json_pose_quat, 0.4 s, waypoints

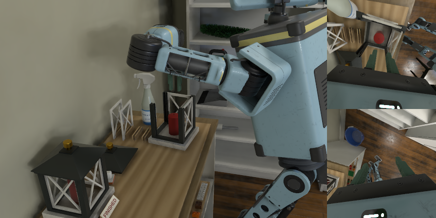R 301 -503 339, 1 0 -100, -50 -87 0, 77. L 399 190 261, 0 0 -100, -95 -32 0, 26. Base. Camera -410 1116 783, 62 -65 -45, -74 -67 -5
{"right": {"position": [0.301, -0.503, 0.339], "rotation": [0.001, 0.966, -0.258, 0.003], "gripper": 0.077}, "left": {"position": [0.399, 0.190, 0.261], "rotation": [0.002, 0.814, -0.581, -0.001], "gripper": 0.026}, "base": [0.000, 0.000, 0.000]}

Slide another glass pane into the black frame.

{"left": {"position": [0.542, 0.266, 0.233], "rotation": [0.002, 0.835, -0.551, -0.005]}}
